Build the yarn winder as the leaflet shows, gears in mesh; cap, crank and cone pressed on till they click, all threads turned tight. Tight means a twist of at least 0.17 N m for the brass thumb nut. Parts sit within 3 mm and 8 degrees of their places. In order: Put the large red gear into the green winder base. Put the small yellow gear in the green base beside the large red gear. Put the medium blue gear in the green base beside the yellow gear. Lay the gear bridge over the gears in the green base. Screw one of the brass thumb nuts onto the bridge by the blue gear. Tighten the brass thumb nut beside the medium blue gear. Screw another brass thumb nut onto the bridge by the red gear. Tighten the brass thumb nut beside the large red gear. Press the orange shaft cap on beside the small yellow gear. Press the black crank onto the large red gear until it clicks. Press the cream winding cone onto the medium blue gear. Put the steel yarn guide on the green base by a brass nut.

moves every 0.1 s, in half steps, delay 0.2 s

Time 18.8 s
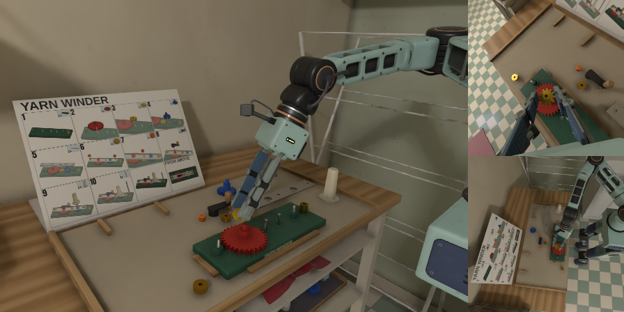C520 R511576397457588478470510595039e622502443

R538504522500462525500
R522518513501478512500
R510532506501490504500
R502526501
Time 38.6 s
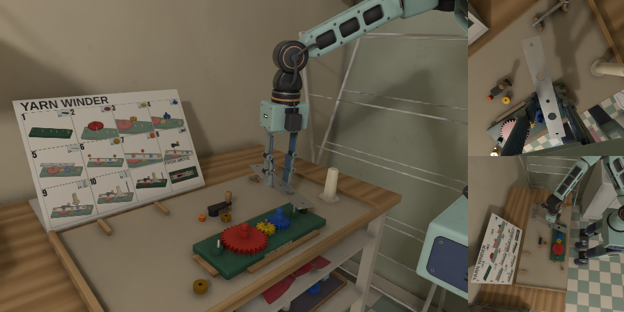C520 R530577433500600501589499545039e609467432

R482500451500420500500e484518510
R482500451498422500500e484518510
R481500449498420500500e480518509
R483500448500420500500e475520508
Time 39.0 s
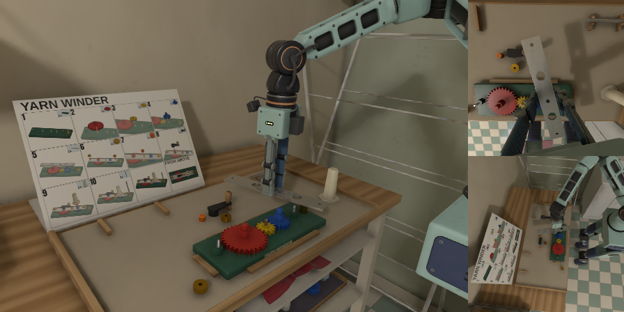C520 R526577422500600500547500588039e606471435

R481498449500420500500e473520509
R481500449500420500500e471520507
R482500451498422500500e468518504
R482500453498426500500e472518505
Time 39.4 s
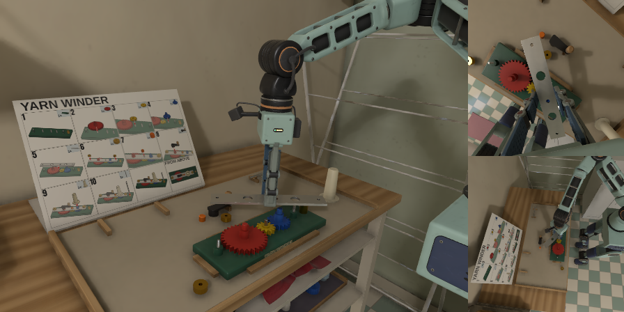C520 R523577413500600500496500600039e601475437

R486500460498438500500e474518504
R489500470500452500500e478514503
R494504483500472500500
R498510492500488500500
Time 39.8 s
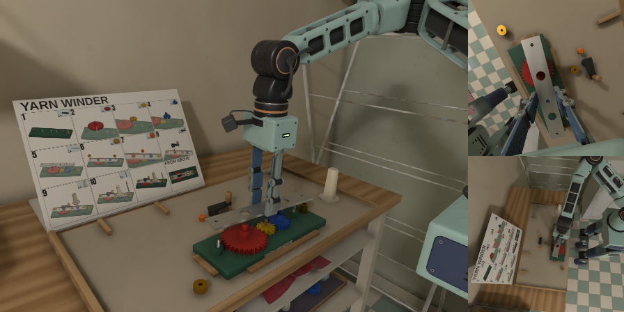C520 R519577403500600500445500583039e595479438

R500508498500496500500
hold
hold
hold
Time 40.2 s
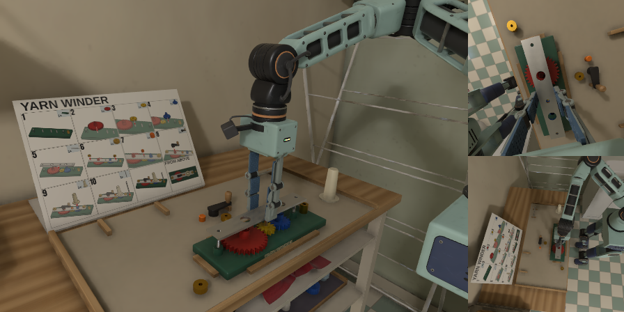C520 R518579400500600500433500575039e592480438

R500500502
R500504502500498500500
R500508502
R500508500
R500508500
R500510500
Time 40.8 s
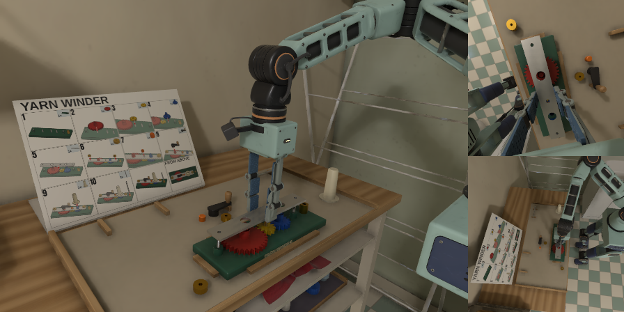C520 R518580401500600500433500574039e592481438

R500512500
R500510500
R500510500499500502500
R500510500
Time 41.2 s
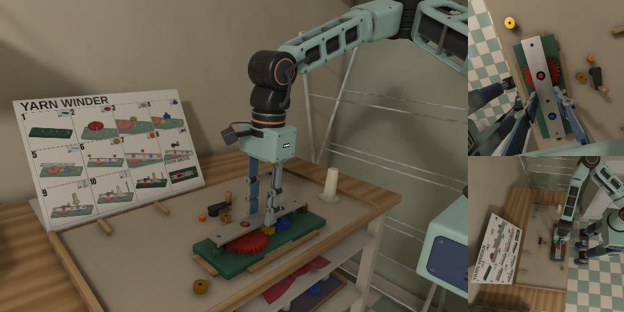C520 R518582401501600500433500574039e592482438

R502510500500500500500
R500510500
R500512500
R500510502
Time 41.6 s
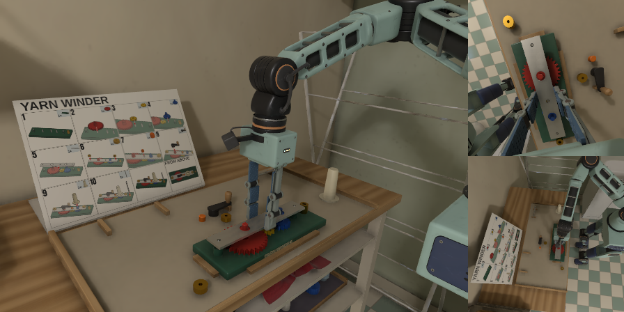C520 R518584401500600500433500574039e592483439

R500506500
R500504500
hold
hold
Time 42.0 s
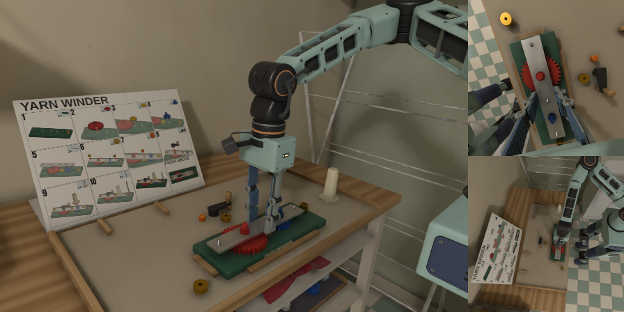C520 R518587401500600500433500574039e591484439

hold
R500502500500500500513
hold
hold
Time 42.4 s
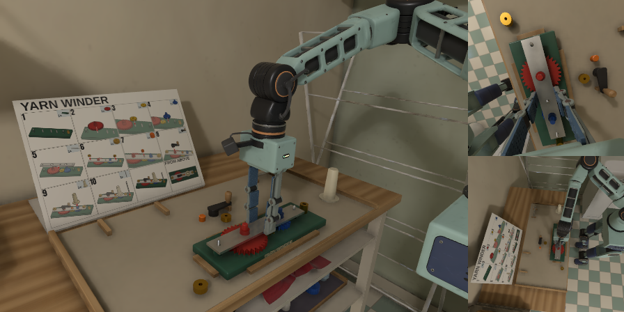C520 R518587401500600500433500574039e591484439

hold
R500494500
R500480500
R497470503500494500500e508492498
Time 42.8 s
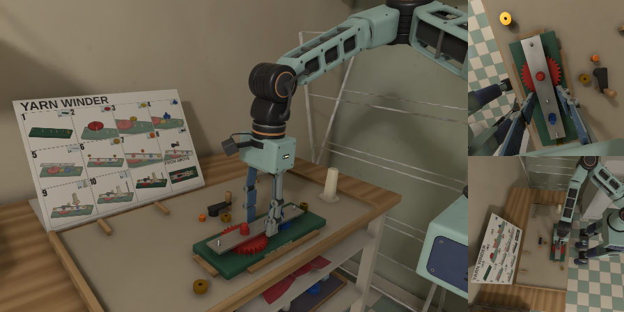C520 R518587401500600500433500574052e591484439

R492470508500478500500e504498499
R483480516500460500496e499508502
R475490525500440500500e491518504
R469498532502426500495e487524505
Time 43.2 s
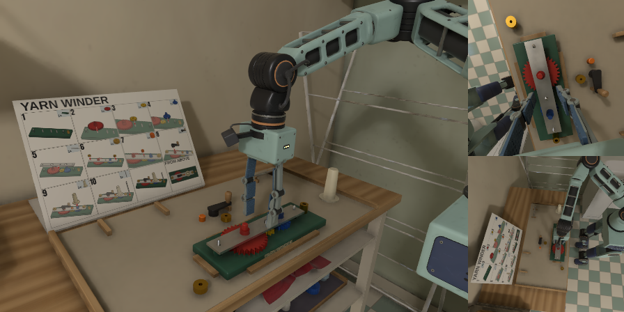C520 R518582401500600500428500569052e592483439

R464500538502416500500e483528506
R462500538500410500500e483530506
R464502538500410500500e483528504
R465502535502414500495e480526503
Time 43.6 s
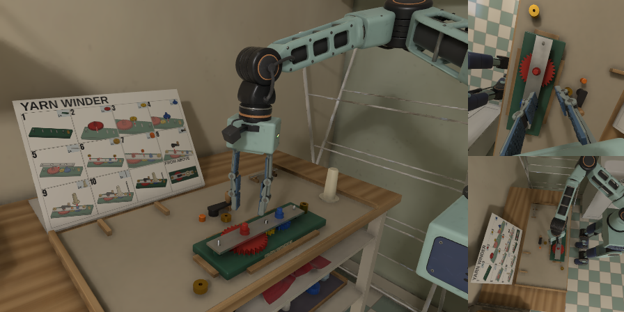C520 R511580408500600500403500523046e590488440

R465500535502416501500
R470504530500430502500
R480514521500450500500
R488526511502470500500
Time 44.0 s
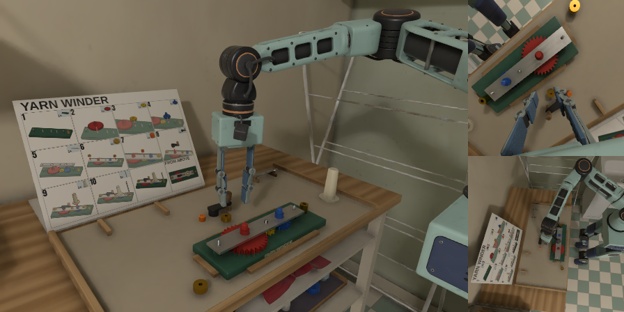C520 R503581416500600500409500459041e586494441

R495536505502486501500
R499534502
R500518500500500500500
hold
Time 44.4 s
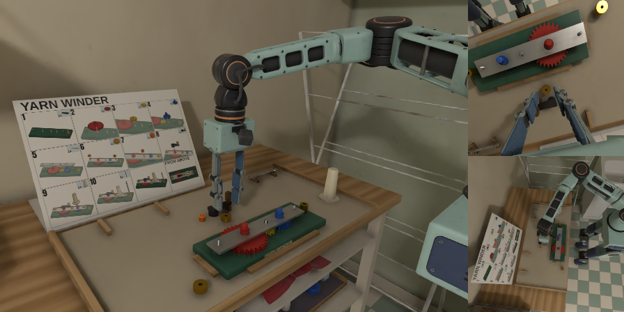C520 R500586419500600500423500437041e583497441

hold
hold
R500510500500500500497e500512502
R500522500
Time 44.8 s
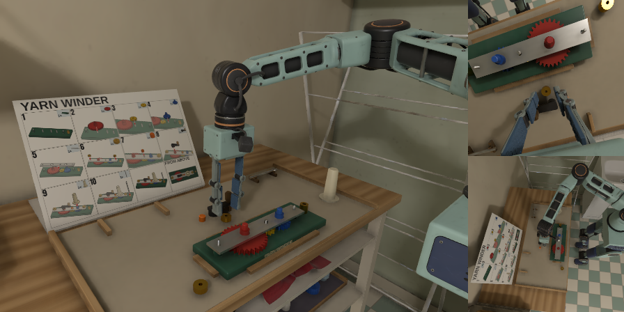C520 R500588419500600500423500437041e583499441

R500526500
R500524500
R500516500
R500506500
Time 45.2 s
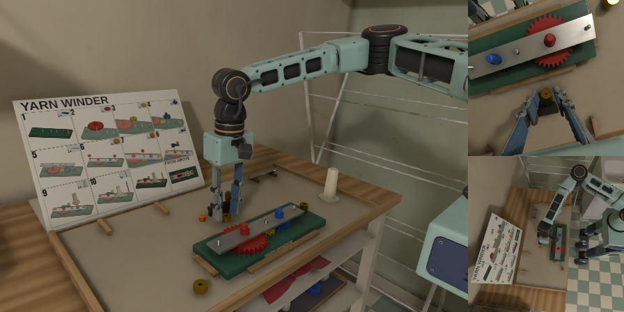C520 R500592419500600500423501437038e582501441

hold
R500500500500500500477
hold
R500502500
hold
